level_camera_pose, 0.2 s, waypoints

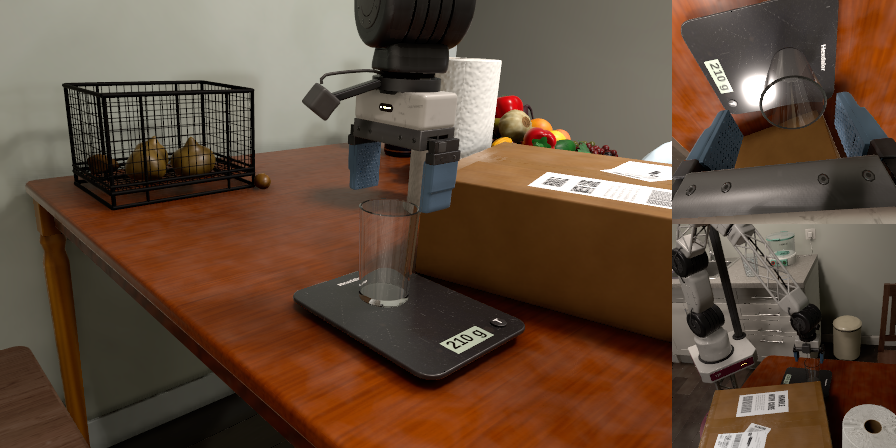R 73 149 577, 0 100 1, -65 -1 76, 94. Camera 1052, 1 32 95, 100 -4 0
R518537394500600501435499576094

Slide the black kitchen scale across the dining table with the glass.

R525536386495600506435492575077
